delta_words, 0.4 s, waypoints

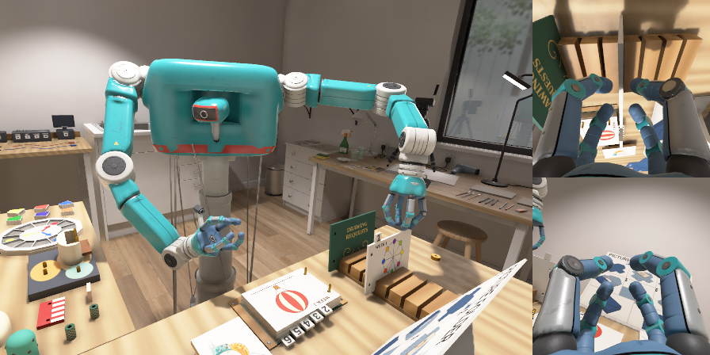R -61 314 618, 72 -57 -39, -25 32 -92, 30, tips 0 -21 123, 21 0 123, 0 22 123, -22 0 123. L 368 314 693, -7 98 -17, 98 4 -18, 30, tips 0 22 123, 21 0 123, 0 -22 123, -21 0 123. Base. Camera 477, 1 29 96, 100 -5 0

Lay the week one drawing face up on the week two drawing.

R left 17 up 26 away 14 tipnear 25 cw 6 tipleft 5 open 1t500500500i500500500m500500500r500500500 L right 0 open 1t500500500i500500500m500500500r500500500 B500500500
